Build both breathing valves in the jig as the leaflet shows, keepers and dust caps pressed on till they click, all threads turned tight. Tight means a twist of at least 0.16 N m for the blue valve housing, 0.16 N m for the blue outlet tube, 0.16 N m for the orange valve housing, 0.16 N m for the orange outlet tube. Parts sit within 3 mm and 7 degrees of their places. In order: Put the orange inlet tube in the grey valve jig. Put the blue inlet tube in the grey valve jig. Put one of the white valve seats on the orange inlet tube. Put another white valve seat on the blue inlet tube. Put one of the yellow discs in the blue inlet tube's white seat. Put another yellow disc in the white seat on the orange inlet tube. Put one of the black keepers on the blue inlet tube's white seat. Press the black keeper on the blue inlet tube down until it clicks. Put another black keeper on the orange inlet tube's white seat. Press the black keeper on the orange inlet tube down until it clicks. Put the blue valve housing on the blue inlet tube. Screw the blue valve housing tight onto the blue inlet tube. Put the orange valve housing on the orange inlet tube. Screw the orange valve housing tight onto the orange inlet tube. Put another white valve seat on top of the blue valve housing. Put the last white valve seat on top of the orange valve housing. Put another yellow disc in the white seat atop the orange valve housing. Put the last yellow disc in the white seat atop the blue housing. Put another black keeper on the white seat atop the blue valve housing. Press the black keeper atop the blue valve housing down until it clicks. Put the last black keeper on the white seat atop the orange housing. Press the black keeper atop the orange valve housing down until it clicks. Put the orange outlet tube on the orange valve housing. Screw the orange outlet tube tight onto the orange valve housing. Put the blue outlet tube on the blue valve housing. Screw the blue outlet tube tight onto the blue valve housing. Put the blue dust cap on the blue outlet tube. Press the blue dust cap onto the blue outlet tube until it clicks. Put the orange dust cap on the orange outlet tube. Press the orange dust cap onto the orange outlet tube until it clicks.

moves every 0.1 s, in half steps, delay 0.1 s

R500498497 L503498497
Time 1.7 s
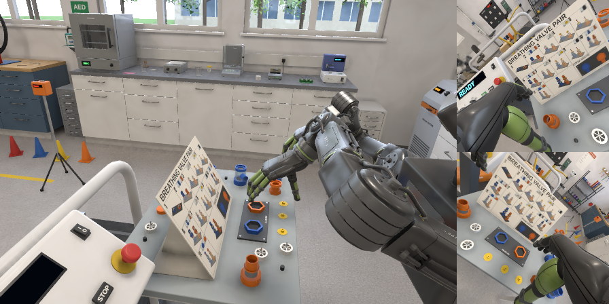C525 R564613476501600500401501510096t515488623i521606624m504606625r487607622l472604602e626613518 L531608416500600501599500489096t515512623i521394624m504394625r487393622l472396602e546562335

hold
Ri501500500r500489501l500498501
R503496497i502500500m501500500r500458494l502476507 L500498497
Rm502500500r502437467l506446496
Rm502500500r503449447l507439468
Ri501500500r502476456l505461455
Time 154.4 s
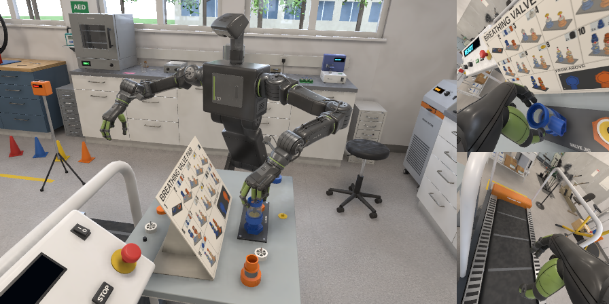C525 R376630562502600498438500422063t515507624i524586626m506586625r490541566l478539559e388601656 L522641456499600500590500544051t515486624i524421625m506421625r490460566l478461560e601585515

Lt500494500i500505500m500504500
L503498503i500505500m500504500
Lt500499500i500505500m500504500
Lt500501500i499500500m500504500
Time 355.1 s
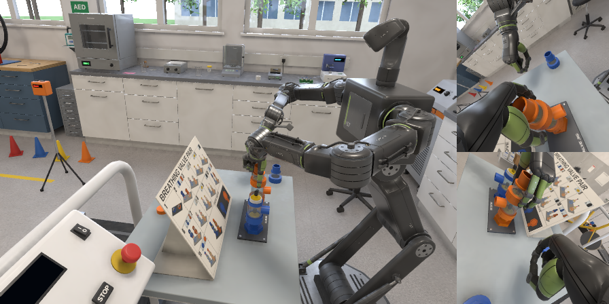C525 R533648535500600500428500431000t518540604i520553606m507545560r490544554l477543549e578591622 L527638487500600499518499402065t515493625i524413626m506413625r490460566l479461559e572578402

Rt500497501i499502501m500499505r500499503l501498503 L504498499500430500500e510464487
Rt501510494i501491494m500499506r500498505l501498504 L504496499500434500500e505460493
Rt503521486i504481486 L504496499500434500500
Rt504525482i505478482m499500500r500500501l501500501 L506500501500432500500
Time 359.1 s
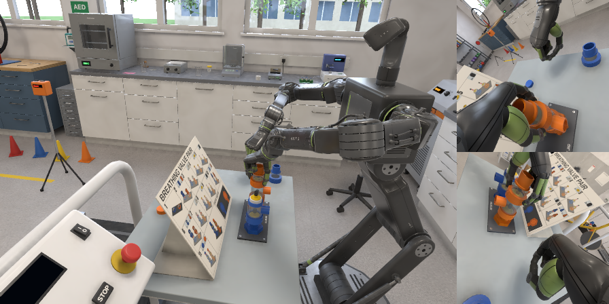C525 R533648535500600500428500431000t518542603i519552605m506544565r490543557l478541552e578591622 L528638487500600500551500414050t516486624i524421625m506422625r490458556l478458551e572563402

Rt502509494i503491494m500500497l500501498 L500500500499558498500e494558499
Rt501504497i502495497m500501497r500501498l500501498e499504498 L501500502499568498500e491590505
Rt500500499i501500499r500501498 L503500500500576497500e485592520
Rt499495502i500504502m500501498r500501498 L502500499500586497500
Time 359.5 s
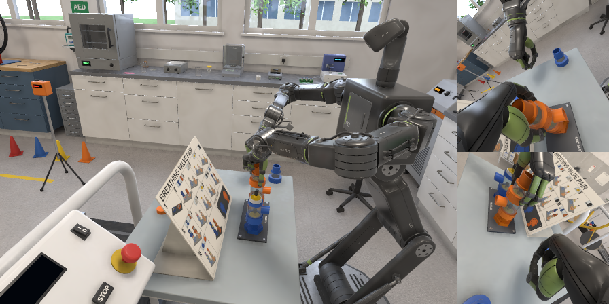C525 R533648535500600500428500431000t518541603i521552605m507545561r490544555l478543549e578591622 L527637488500600500504500400050t516486624i524421625m506422625r490457556l478458551e570579404

Rm500500502r500500501l501499501 L502500499500598500500
Rt500497501m500499504r500499503l501498503 L501500502500606500500
Rt502510494i502491494m500499506r500498505l501498504 L501500502500610500500
Rt503521486i504481486 L503500500500586500500t500489499i500506500m500505499e462496583
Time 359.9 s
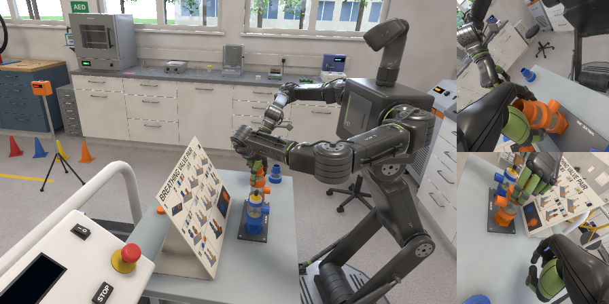C525 R533648535500600500428500431000t518539604i522554606m507544564r490542557l478541552e578591622 L527638488500600501433501426050t516486624i524421625m506422625r490457556l478458551e562585420

Rt504524482i503478481m500500501r500500501l500500501 L502498499497540500500t500501500i500501500m500501500
Rt504521485i500484488m500500497r500501498l500501498 Lt500502500i500498500m500498500
Rt505516488i503485489 L502500496498502501500t500504500i500496500m500496500
Rt504512492i503489492r500501498 Lt499506500i500493500m500492500r500501502l500501501
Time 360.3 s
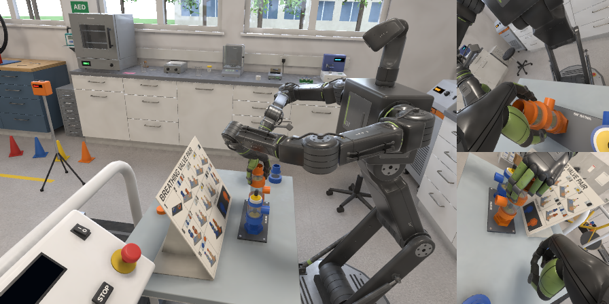C525 R533648535500600500428500431000t515542603i519551605m507544563r490543557l478541551e578591622 L527638488500600501421501439055t516489625i524418625m506419625r490457556l478458551e560583425

Rt504508495i503492495m500501497r500501498l500501498 Lt499505500i500494500r500503503l501503503
Rt503503497i502497498r500501498 Lt499502500m500496500r500502506l501502506
Rt502498500i501501500m500501497r500501498l500501498 Li499500500r500501504l500501504
Rt502495501i501504502m500501499 Ll500500502
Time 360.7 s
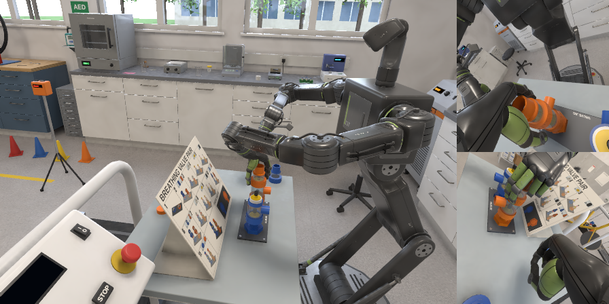C525 R533648535500600500428500431000t517541603i521552605m507545560r490544555l478542549e578591622 L527638488500600500421500439065t515493625i524413625m506413625r490460561l478460556e559583425

Ri499504502m500499503r500499501l501499502 Li500501500r500499504l500500502
Rt501502499i500498499m500499506r500498504l501498504 L503496497498476501500
Rt502515491i502486490r500498504l501498504 L503498497498432501500
Rt504524483i505478482 L502500496501402502500r500500502l500500502e540502416
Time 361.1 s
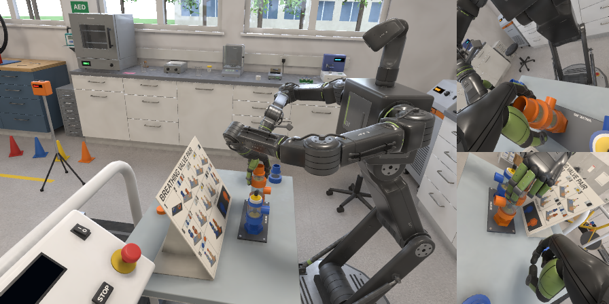C525 R533648535500600500428500431000t518541603i520552605m507545565r490542558l478541553e578591622 L527638488500600499445499417065t515493625i524414625m506413625r490459565l478460558e562584419

Rt504521485i505482485m500500498r500501498l500501499 L503498495501392502500r500501501
Rt503517489i504485489l500501498 L503496497501396502500e545476425
Rt503512492i504488492m500500497 L503496500501410502500l501501501e532462448
Rt502508495i503492495m500501497r500501498l500501498 L503496500501420502500
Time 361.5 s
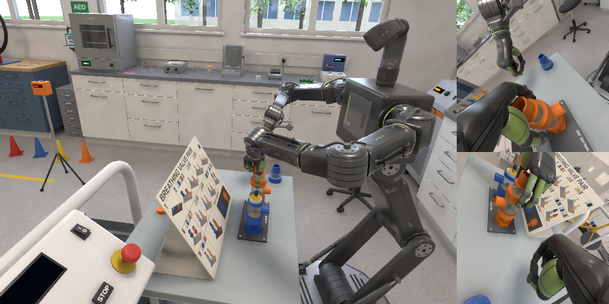C525 R533648535500600500428500431000t517542603i519552606m507545563r490543556l478541551e578591622 L527638487500600499507499400065t515493625i524414625m506413625r490460566l478461559e571579404

Rt501503497i502496497r499501498l500501498 L502496499500426500500
Rt500498500i501501500m500501497r499501498 L504498499502432499500e508462491
Rt500495502i500504502m500501499 L504498499500436500500e502460499
Rt500496502i499504502m500499503r500499502l501499502 L504498499500436500500
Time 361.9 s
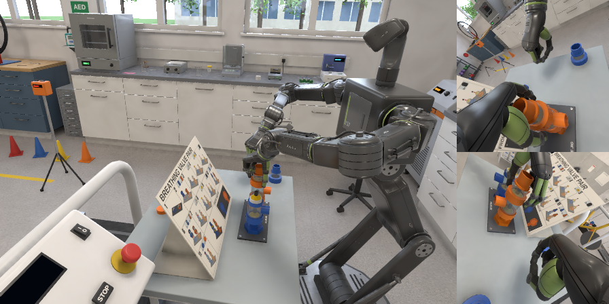C525 R533648535500600500428500431000t517540604i520553606m507546560r489544554l478542549e578591622 L528638487500600499556499417065t515493625i524414625m506413625r490460566l479461560e573570401

Rt500499501i499500501m500498505r500498504l501499504 L503498500500432500500
Rt502513493i502488493m500498506r500498504l501498504 L503500500500428500500
Rt504523485i505479484m500499503l501499502 L502496499500420503500e477514532
Rt504523483i506480483m500501499r500501499l500500499 L502498499500406503500
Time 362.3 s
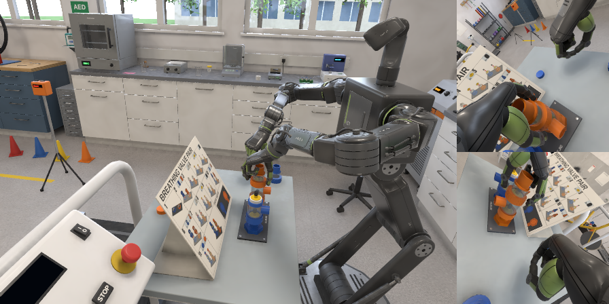C525 R533648535500600500428500431000t518541603i519552606m507544566r490542558l478540553e578591622 L528638487501600500591499458065t515493625i524414625m506413625r490460566l479461560e571572404

Rt503518487i504484487m500500497r500501497l500501498 L503498500498394501500
Rt503514490i504487490m500500497 L504496502498390501500e448512589
Rt502509493i503491493m500500497r500501498l500501498 L503498500498390501500t500499500m500501500
Rt501504496i502495496m500501497r500501498l500501498 L503498500498392501500t500493500i500504500m500504500r500500499l500500499e461508594
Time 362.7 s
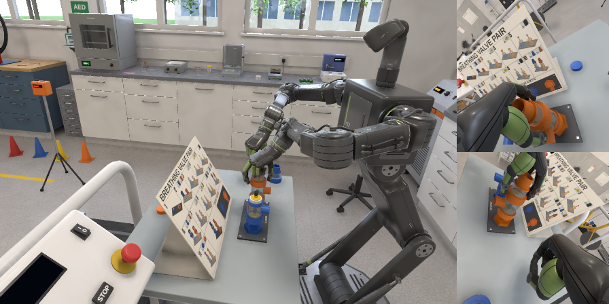C525 R533648535500600500428500431000t518542604i519552606m507544562r490543556l478542551e578591622 L528638487500600501593500536065t515493625i524414625m506413625r490460566l479461560e561576420

Rt500500499i501500499r500501498 L504498499497408500500t500499500i500501500m500501500r500500501l500499500e470488584
Rt500496502i500504502m500501499r500501498l500501499 L504496499497448500500t500492500i499505500m500505500r500500499l500500499
Rt499496502m500500502r500500501l501500501 Lt500501500i500501500m500501500r500500501l500500501
Rt500499500i499500500m500499505r500499504l501499503
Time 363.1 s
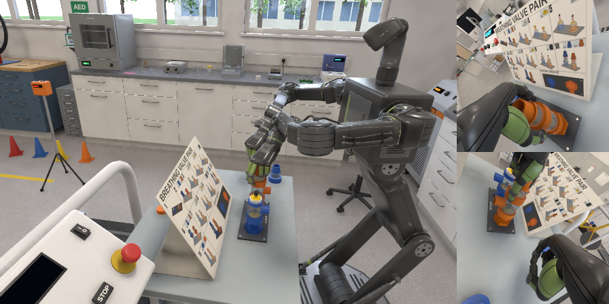C525 R533648535500600500428500431000t518539604i520555607m507545561r490544554l477543549e578591622 L529638488500600500570500572055t515488625i523418625m506417625r490460566l479461559e557575431

Rt502512492i503488492m500499506r500498505l501498504
Rt504523484i505479483m500500503r500499503
Rt504523484i506480484m500501499r500500499l501500500 Lt500497500i500504500m500504500
Rt503518488i504484488m500500497l500501498 L502498499t500496500i500505500m500505500e498488501
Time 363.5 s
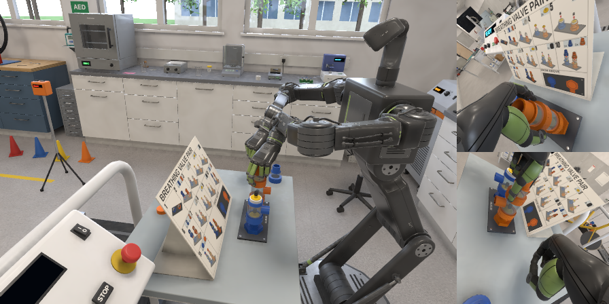C525 R533648535500600500428500431000t518542603i519552605m507545565r490542558l478541553e578591622 L529638487500600500570500571057t515490625i524418625m506417625r490460567l478461560e557575431

Rt502513491i503488491m500500497r500501497 Lt500496500i500505500m500505500e500480503
Rt502509494i503491494m500500497l500501498 Lt500501500i500499500m500502500
Rt501504497i502496497m500501497r500501498l500501498 L503500497500502500500t500494499i500503499m500502499r500500499l500500499e500484503
Rt500499499i501500499r500501498 L502500496502536499500t501485498i499507499m500506498r500500497l501500497e508476475
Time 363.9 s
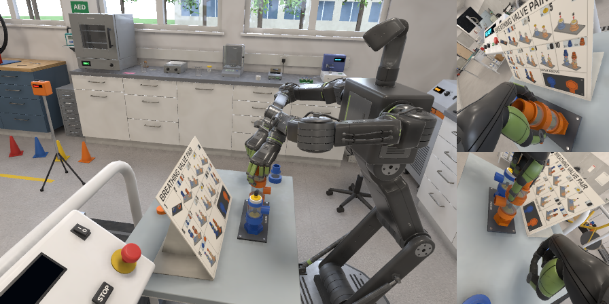C525 R533648535500600500428500431000t518542603i519552606m507545561r490543555l478542550e578591622 L529638487500600500570500571053t515489625i524420625m506421625r490460566l478461560e557571432

Rt499495501i500504501m500501498 L500500497502580499500t501478497i499510499m500509498
Ri499504502m500500502r500500501l501499501 L502498496502604499500t501480497i499510499r500500497l501499497
Rt500499500i500500501m500499505r500499504l501498503 L502498496502608499500t501479497i499511499m500510499r500500497l501500497
Rt502513493i502488493m499498506r500498504l501498504 L500500497502610499500i499512499m500510498r500500497
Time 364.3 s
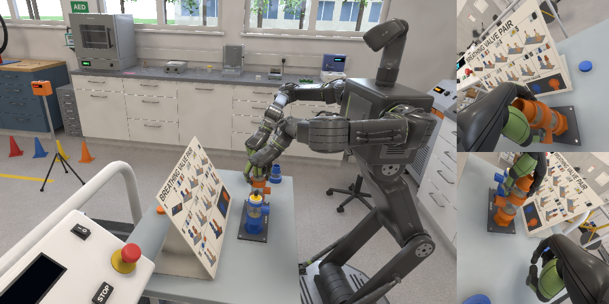C525 R533648535500600500428500431000t517538604i520555607m507545562r490543556l478542551e578591622 L528638487501600500600499510050t516486624i524421625m506421625r490460563l479460556e563567416

Rt504523484i504479483 L500500500503608500500r500500497l500500498e546490426
Rt504522484i505481483m500500499r499500499l500501500 L502500499503596500500
Rt503518488i504484488m500500497r499501497l500501498 L500500497502580499500t500479496r500500497l500500498
Rt503513491i504488491 L499500498502572499500
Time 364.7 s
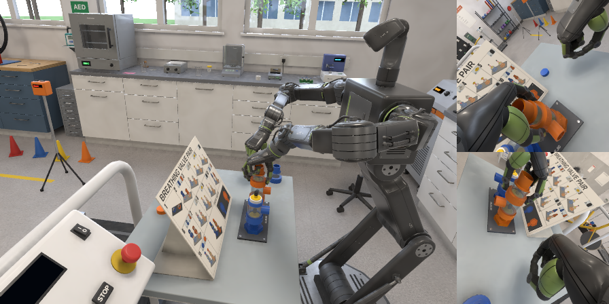C525 R533648535500600500428500431000t517542603i519552605m506544564r490542557l478541552e578591622 L528638487500600500581500441050t516486624i524421625m506422625r490460560l479460554e571564404

Rt502509494i503492494m500501497r500501498l500501498 L499500498502564499500r500499498l500499498
Rt501504497i502496497m500501497r500501498l500501498 L497500497502558499500
Rt501499500i501500500r500501498 L499500498500554500500
Rt500495502i500504502m500501499r500501498l500501499 L499500498500554500500r499499499l500499499e496550495
